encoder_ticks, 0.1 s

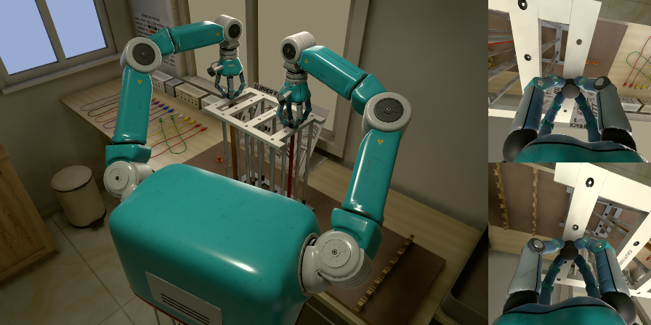R joints 121 31 -72 71 -60 105 -151, 420 -17 432, -1 0 -100, 74 68 -1, 25, tips 0 -20 123, 19 0 123, 0 19 123, -20 0 123. L joints 139 49 -129 68 -35 90 153, 504 242 429, -1 1 -100, -59 80 2, 23, tips 0 19 123, 17 0 122, 0 -18 122, -19 0 123. Torso joints 444. Base. Camera -402 -321 946, 69 40 -61, 48 -88 -3
3424,2399,1231,2851,1360,3246,327,25,0,-20,123,19,0,123,0,19,123,-20,0,123,3632,2603,577,2822,1649,3077,3783,23,0,19,123,17,0,122,0,-18,122,-19,0,123,444,0,0,2048

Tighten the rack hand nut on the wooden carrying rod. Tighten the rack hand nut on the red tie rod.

3424,2400,1231,2853,1361,3246,330,7,0,-5,114,-3,0,110,0,-3,110,4,0,110,3633,2603,578,2822,1649,3078,3782,6,0,8,117,5,0,115,0,-4,115,-5,0,115,444,0,0,2048
